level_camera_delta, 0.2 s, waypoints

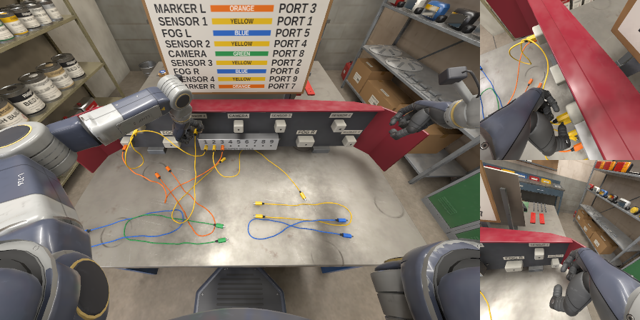R 435 334 370, -33 93 18, 49 0 87, 16, tips 17 25 106, 17 68 107, 7 44 74, -10 40 66, -21 39 59. L -173 461 491, 47 82 33, 86 -50 1, 15, tips 17 -26 106, 17 -69 108, 7 -44 74, -10 -40 66, -21 -39 59. Base. Head 0 52. Camera 1434, 0 79 61, 100 0 0

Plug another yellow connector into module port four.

R500500500500500500499i500500500m500500500r500500500l500500499 L486475458500500500499t500500500i500500500m500500500r500501499l500501501 B500500500 E499500
